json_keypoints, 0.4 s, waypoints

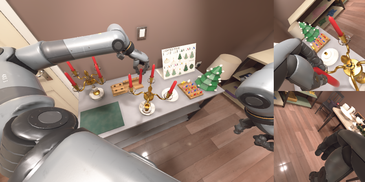R 358 -287 340, 0 -5 -100, -13 -99 5, 37, tips 16 20 123, 26 73 124, 6 74 125, -13 41 66. L 514 183 351, 3 -1 -100, -58 81 -3, 9, tips 17 -32 124, 24 -56 125, 6 -58 125, -14 -43 56. Base. Head 24 50. Camera 120 32 683, 59 26 -77, 41 -91 0
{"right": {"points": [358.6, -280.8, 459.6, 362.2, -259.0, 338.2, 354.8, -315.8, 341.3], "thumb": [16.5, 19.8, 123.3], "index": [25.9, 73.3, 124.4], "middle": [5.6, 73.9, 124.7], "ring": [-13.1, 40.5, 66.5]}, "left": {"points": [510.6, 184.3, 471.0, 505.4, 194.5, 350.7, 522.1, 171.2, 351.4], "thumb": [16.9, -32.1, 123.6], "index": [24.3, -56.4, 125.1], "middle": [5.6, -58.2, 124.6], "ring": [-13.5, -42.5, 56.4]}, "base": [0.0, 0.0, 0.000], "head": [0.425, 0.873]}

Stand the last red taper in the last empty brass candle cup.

{"right": {"points": [358.4, -280.8, 459.6, 362.1, -259.0, 338.3, 354.7, -315.8, 341.4], "thumb": [16.6, 19.1, 123.3], "index": [26.2, 73.1, 124.4], "middle": [5.6, 74.2, 124.8], "ring": [-13.3, 40.4, 66.0]}, "left": {"points": [454.6, 150.4, 488.1, 455.5, 157.4, 367.9, 459.0, 137.7, 368.5], "thumb": [18.8, -47.8, 118.7], "index": [23.3, -47.4, 122.0], "middle": [5.6, -51.3, 121.7], "ring": [-13.3, -41.8, 56.9]}, "head": [0.423, 0.873]}
